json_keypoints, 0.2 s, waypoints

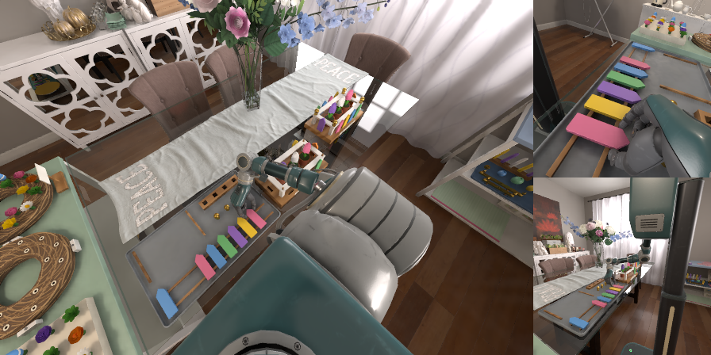R 324 -178 24, -43 1 -90, 0 100 1, 20, tips 15 23 124, 15 72 126, 6 43 74, -10 40 66, -21 39 60. Base. Head -46 60. Camera 98 -52 754, 34 -36 -87, -72 -69 0
{"arm": {"points": [375.8, -179.3, 132.0, 324.1, -198.0, 23.4, 324.1, -158.1, 23.9], "thumb": [14.5, 22.7, 124.5], "index": [15.5, 71.8, 125.5], "middle": [6.2, 43.4, 74.2], "ring": [-9.5, 40.0, 66.1], "little": [-21.0, 39.1, 59.6]}, "base": [0.0, 0.0, 0.000], "head": [-0.803, 1.051]}

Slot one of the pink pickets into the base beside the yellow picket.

{"arm": {"points": [375.0, -179.4, 129.8, 323.5, -196.8, 21.4, 323.5, -161.1, 21.5], "thumb": [14.4, 25.6, 124.4], "index": [14.5, 69.4, 125.9], "middle": [6.2, 43.5, 74.4], "ring": [-9.6, 39.9, 66.1], "little": [-20.8, 39.1, 59.5]}}
